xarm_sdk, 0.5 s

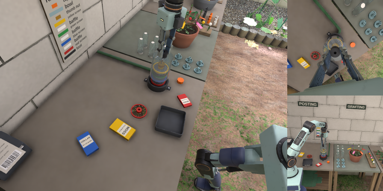R 530 -325 221, -1 1 -100, -56 -83 0, 33. Base. Camera 468 301 666, 13 -62 -78, -95 -30 8
arm.set_servo_cartesian([530.4, -325.3, 221.2, -179.9, 0.5, -33.8])
arm.set_gripper_position(200)
base.move(0.0, 0.0, 0.0)

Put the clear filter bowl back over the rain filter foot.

arm.set_servo_cartesian([530.0, -325.6, 209.1, -179.9, 0.5, -33.8])
arm.set_gripper_position(141)
base.move(-0.1, 0.1, 0.0)
